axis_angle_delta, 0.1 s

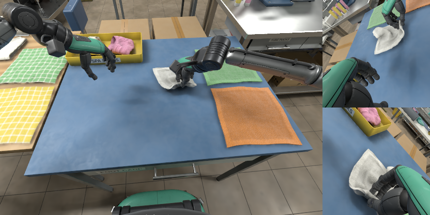R 540 -125 850, 0 0 -100, 96 29 0, 5, tips 17 36 125, 23 58 126, 4 55 126, -13 50 123, -28 50 109. L 534 156 924, 0 -1 -100, -58 81 -1, 46, tips 15 -17 124, 21 -78 125, 4 -77 125, -12 -78 121, -28 -81 109. Base. Head -5 47. Camera 140 -6 1265, 57 -5 -82, -8 -100 1

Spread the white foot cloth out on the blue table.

right position: -2.7 -0.7 0.1; rotation: 0.01 0.14 0.99 3.5; gripper: 0.0; thumb: 0.4 4.0 -2.2; index: -0.3 -2.3 -1.1; middle: 0.1 -1.2 -0.6; ring: 0.0 -0.2 -0.1; little: 0.0 0.1 0.0
left position: 0.0 0.0 0.0; gripper: 4.6; thumb: 0.0 0.0 0.0; index: 0.0 0.0 0.0; middle: 0.0 0.0 0.0; ring: 0.0 0.0 0.0; little: 0.0 0.0 0.0
base: 0.0 0.0 0.0
